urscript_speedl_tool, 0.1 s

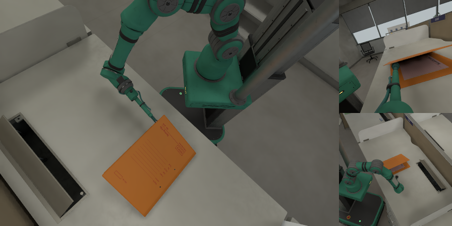R 61 700 245, 69 20 -69, -72 10 -69, 40. Camera 782, 13 91 40, 99 -15 0

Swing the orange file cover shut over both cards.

speedl(in_tool([-0.130, 0.019, -0.011, -0.08, -0.55, -0.08]), a=5)
rq_move(0)
